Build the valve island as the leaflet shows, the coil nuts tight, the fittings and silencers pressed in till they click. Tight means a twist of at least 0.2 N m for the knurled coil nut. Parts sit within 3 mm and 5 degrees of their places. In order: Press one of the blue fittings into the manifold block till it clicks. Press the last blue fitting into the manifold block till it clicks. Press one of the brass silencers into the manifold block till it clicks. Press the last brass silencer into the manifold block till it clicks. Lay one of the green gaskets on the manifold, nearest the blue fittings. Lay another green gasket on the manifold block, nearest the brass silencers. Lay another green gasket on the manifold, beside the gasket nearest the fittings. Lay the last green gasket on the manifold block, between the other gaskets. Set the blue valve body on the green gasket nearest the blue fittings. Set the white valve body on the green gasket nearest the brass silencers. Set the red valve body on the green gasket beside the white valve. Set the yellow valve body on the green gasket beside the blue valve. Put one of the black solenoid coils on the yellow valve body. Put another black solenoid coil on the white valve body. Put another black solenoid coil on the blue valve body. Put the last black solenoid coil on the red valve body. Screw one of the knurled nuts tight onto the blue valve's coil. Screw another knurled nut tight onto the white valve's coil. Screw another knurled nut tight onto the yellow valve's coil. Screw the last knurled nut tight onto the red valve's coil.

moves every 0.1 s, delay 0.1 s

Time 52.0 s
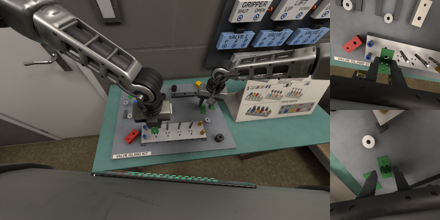C557 R551619332500600500402500519038e598526293 L489600295500600500600500508027e429508310 E504557

R500511500 L499518499
R500506500 L500523500
L500525500
R500501500500500500462 L500523500e508514503
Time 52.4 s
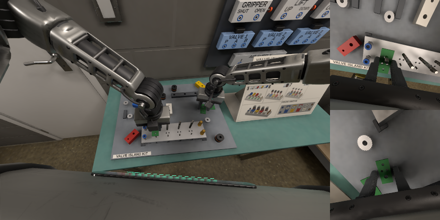C557 R551624332500600500402500520038e597529293 L489608295500600500600500508027e431513311 E504557

L500517500
L500511500
L500508500
L500506500
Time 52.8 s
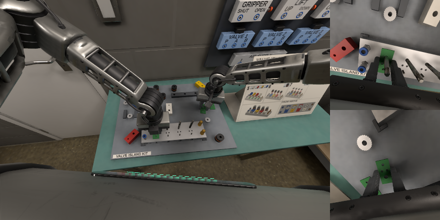C557 R551623332500600500402500520027e597529293 L489616295500600500600500508027e433519312 E504557

L500504501
hold
hold
R501497500 L500501500500500500510
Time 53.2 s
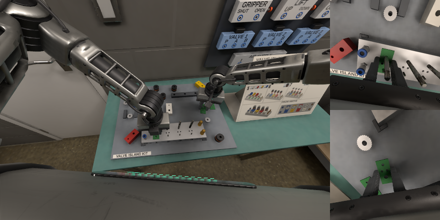C557 R551623333500600500402500520027e597529294 L489617295500600500600500508027e434519313 E504557

R500491499 L500500500
R498478498 L500495500
R496467494500498500500 L500486500
R490459486500496500500e508474493 L500469500
